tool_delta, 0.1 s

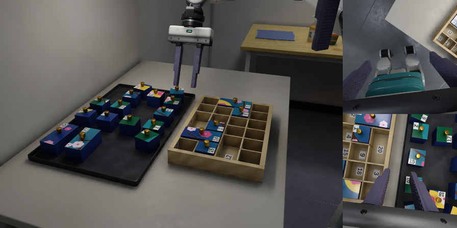R 39 366 873, -12 92 -38, -94 1 33, 44. L 243 122 378, 0 100 0, -38 0 92, 128. Base. Camera 484, 0 48 88, 100 1 0

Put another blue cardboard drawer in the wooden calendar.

R514549507494495513500 L500500500500500500500 B500500500
